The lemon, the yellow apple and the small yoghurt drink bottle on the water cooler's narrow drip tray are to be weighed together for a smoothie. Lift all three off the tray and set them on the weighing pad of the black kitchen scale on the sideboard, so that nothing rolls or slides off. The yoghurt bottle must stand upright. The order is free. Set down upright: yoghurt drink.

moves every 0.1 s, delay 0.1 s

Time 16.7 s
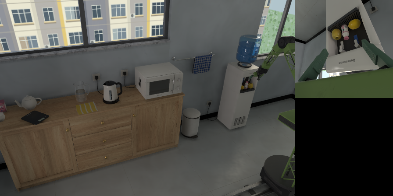C530 R849826943500578563400503496104e860677847

hold
R496503495499496497500
R490508487498490492500
R485512480497486489500
R483514475496486489500
R482515471495486489500
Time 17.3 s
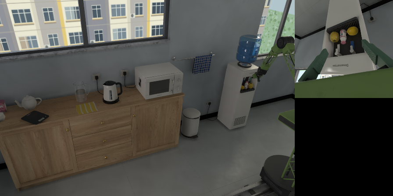C530 R844830936500580561403515481104e856677846

R479518466494486489500
R478519462493486489500
R479519458493485489500
R481518458493485490500
R482517459493486490500
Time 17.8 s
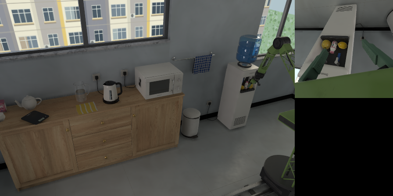C530 R833840916502586552417530453104e846678844

R485515463494486490500
R488512466494485490500
R491510471494484491500
R492509475495484491500
R495506484496479489500
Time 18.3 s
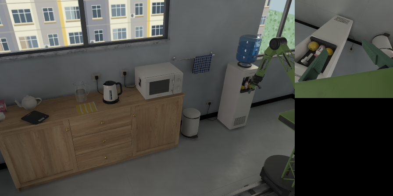C530 R826847897505590543441538428104e835678841

R498503493497471486500
R500500499498465484500
R500500500498464483500
R500500500497464483500
R500500500497464483500
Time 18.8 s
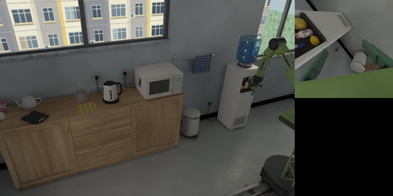C530 R825848894506590542503542409104e833679840

R500500500498463483500
R500500500498463483500
R500500500497464483500
R500500500497464483500
R500500500498464483500
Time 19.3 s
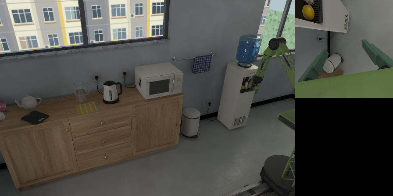C530 R825848894506591542572525435104e833679840

R500500500498464484500
R500500500497464484500
R500500500498473487500
hold
R500500500500498499500
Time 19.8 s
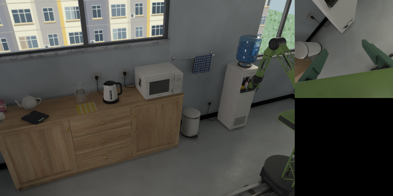C530 R825848894506591542599500486104e833679840

hold
hold
R500500500500500500500 B500502494
B500506479
B500511461
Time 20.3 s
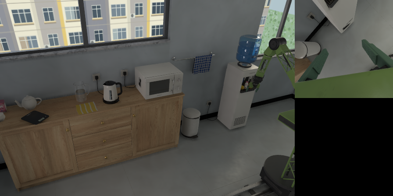C530 R828848895506591542599500485104e834679841

B500515450
B499515450
B498512460
B499506478
hold
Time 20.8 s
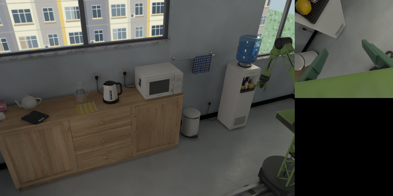C530 R854848900513591540595500469104e851679845

hold
hold
hold
hold
R498502514504500499494
R495504529508500497485
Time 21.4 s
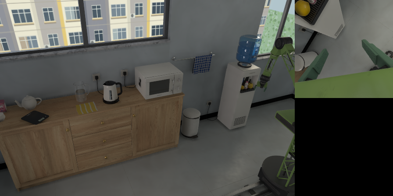C530 R854848900513591540595500469104e852679845

R493507542511500496500
R493507550514500496483
R492508554515500495500
R491507555515500495489
R491506554515500495500
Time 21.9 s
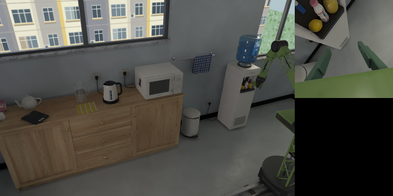C530 R850851923519579558595500469080e846691853

R491507554515499495490
R491507554515499495500
R492507554514500496493
R493508552513500496500
R494508547511500497500
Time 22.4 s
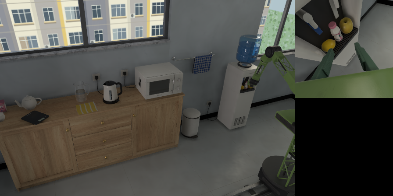C530 R845855952525560576595500469057e841710863

R496506536507500498500
R498504525
R499502513
R500502505501499500500
R500500501
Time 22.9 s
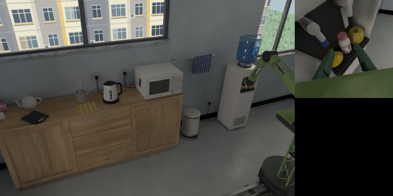C530 R843859969527551582595500469057e839722868

hold
hold
R503506507
R506512514
R507515517
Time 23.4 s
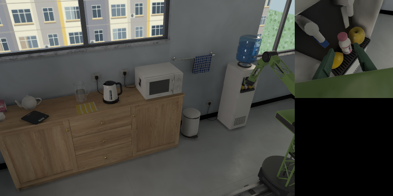C530 R844860972526550583595500470057e840724869

R507513517
R506511517
R505510516
R504508513
R503506511
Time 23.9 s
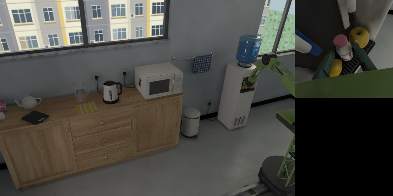C530 R847867981526550583595500470057e843733873

R502503506
hold
hold
R500500500
R500500500500500500482
hold
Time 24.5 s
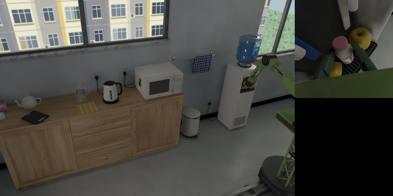C530 R848868983526550583595500470057e844736875

R500500500
hold
hold
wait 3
R503494493
R506487485
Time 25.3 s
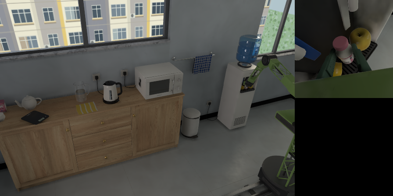C530 R848868983526550583595500470045e844736875

R511483474
R513486464
R510488457500497500500
R503488455500494500500
R494489453500490500500
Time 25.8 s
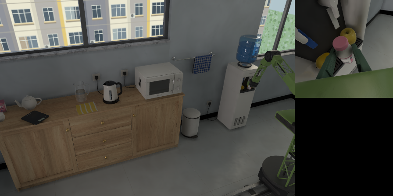C530 R853860965523550584596500473045e847723871

R484489452500486500500
R477489451500483500500
R473491450499482500500
R472491451500481500500
R474492454500482500500
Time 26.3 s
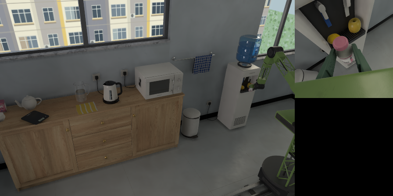C530 R843855938499550587600500501045e848710865

R479494464500485500500
R485495474500489500500
R492498487500494500500
R497499496
hold
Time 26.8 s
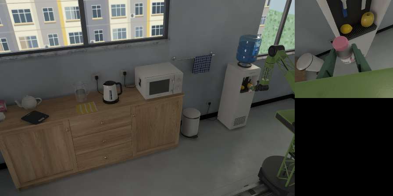C530 R835852923482550585598500521045e848705862

hold
hold
B500502501
B499507502
B498512503
B497518504
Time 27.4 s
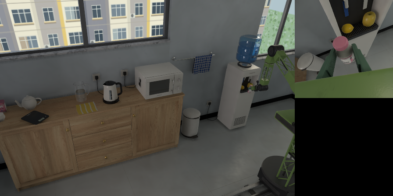C530 R833852922481550585598500521045e847705862

B496522505
B495527506
B495531507
B494536508
B493540509
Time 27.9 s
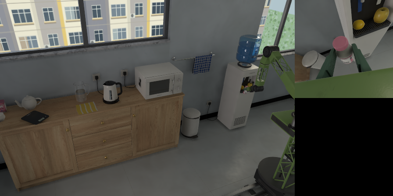C530 R814852916480550584597500524045e831705856

B494544509
B494548510
B493552512
B493555513
B493558513
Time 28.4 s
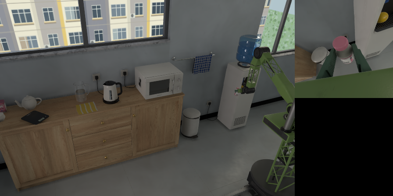C530 R781852903476550583596500528045e802705845

B493560513
B494563514
B495565514
B495567515
B495568515
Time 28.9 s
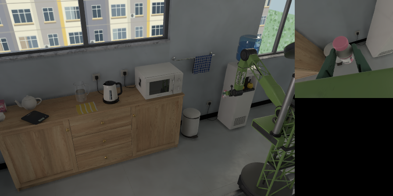C530 R737852887472550582595500532045e762705829

B496569515
B497569515
B498570516
B499569516
B500569515
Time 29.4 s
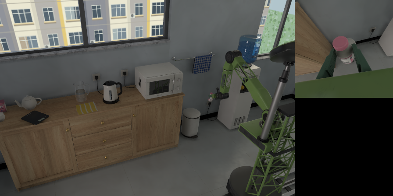C530 R689852867467550580592500538045e718705811

B501568514
B501566514
B501564515
B502562514
B503559513
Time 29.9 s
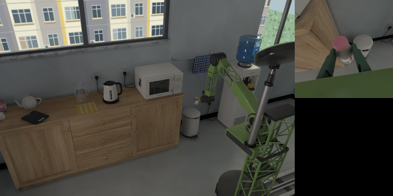C530 R644852848463550578590500543045e675705793

B504556512
B504553512
B504550511
B504547510
B504543509
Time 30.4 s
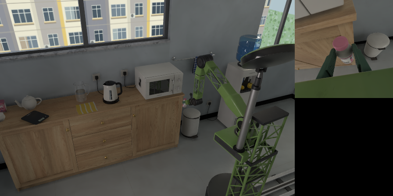C530 R607852832459550576588500547045e639705778

B504538509
B504533508
B504528507
B503524505
B502520504
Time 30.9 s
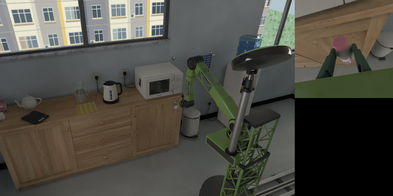C530 R583852821457550575587500550045e616705768

B502515503
R500500500 B502509502
B501504501
B500503501
B500506502
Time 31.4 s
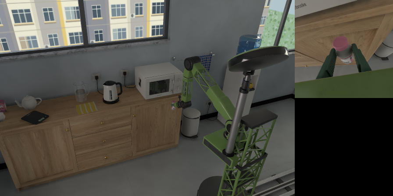C530 R576852818456550575586500551045e608705765

B502511503
B503517503
B503523504
B504528506
B505533508
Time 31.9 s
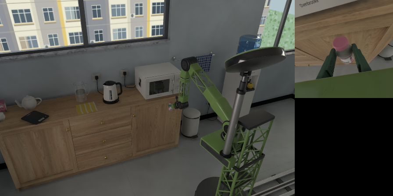C530 R566852813455550574586500552045e600705761

B506537508
B507542509
B508546510
B509550511
B510554512
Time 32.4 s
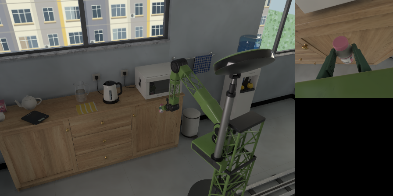C530 R538852800453550572584500555045e575705750

B511557513
B512560513
B514563513
B515565514
B515567515
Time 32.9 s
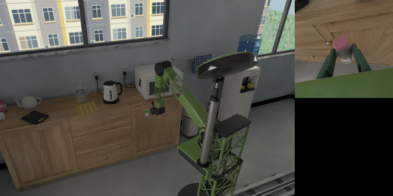C530 R497852781449550570581500559045e538705733

B517569515
B519570515
B519570516
B519570516
B521569516
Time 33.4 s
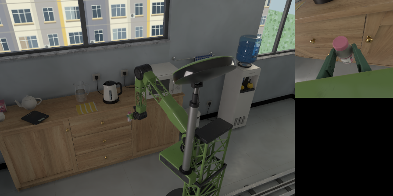C530 R450852758445550567577500563045e494705712

B522568515
B522568515
B522567515
B523564515
B523561514
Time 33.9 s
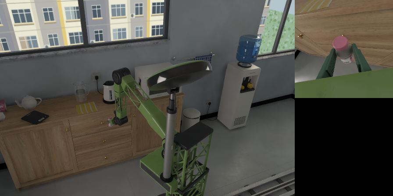C530 R403852734441550564573500568045e450705690

B522559513
B522556513
B521553513
B520549512
B520545510
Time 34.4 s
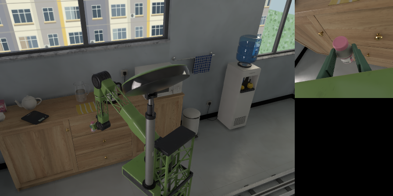C530 R364852713438550561570500571045e412705671

B518541509
B516537509
B515532508
B513528506
B510523505
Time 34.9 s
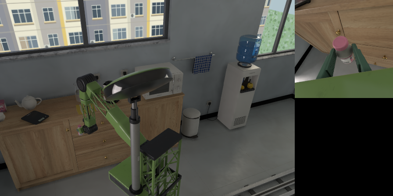C530 R338852699436550558568500574045e386705658

B508518505
B507513504
B505509502
hold
hold
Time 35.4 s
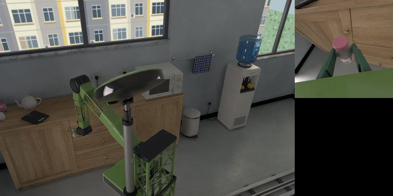C530 R328852694435550558567500575045e375705652

hold
hold
hold
R489494505500498500500
R476488510500495500500
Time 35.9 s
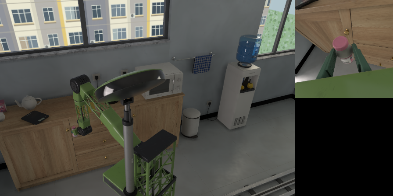C530 R328852694435550557566500575045e375705652

R465482513500493500500
R459479516500491500500
R456477517500491500500
R457477518500491500500
R456476517500490500500
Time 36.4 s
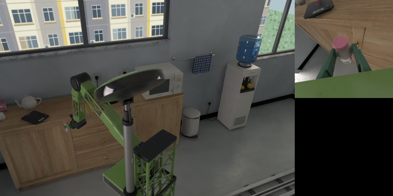C530 R307842702428550547555500584045e377699650

R456476518500490501500
R456477517500491501500
R456477517500491500500
R456477517500490500500
R456477518500490501500
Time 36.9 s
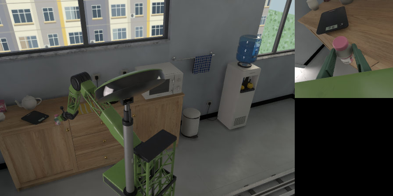C530 R282829711421550534539500592045e378698650

R456477518500491501500
R456477517501491501500
R456478517500491500500
R456481517500491500500
R457483517500492501500
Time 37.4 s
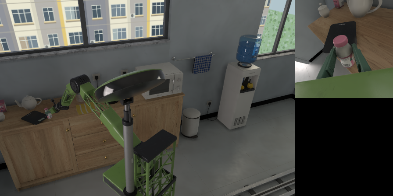C530 R258817721416551519522500597044e375705652

R458489517500493501500
R460498517
R464507516500498501500
R475514511
R487515506
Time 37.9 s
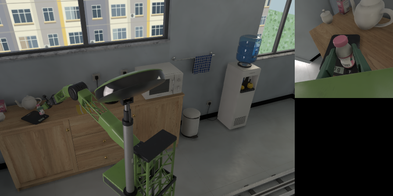C530 R237815730414550512513500599044e367723656

R495509502
hold
hold
hold
hold
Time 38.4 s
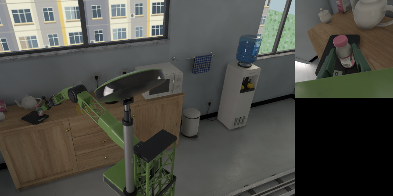C530 R234818731414550512514500599044e365730658

R500501500
R500502500
R500504500
R500504500
R500503500
R500503500
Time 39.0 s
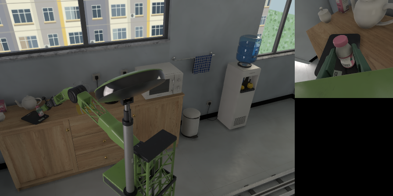C530 R234820731414550512514500599044e365730658

R500505500
R500500500
hold
hold
hold
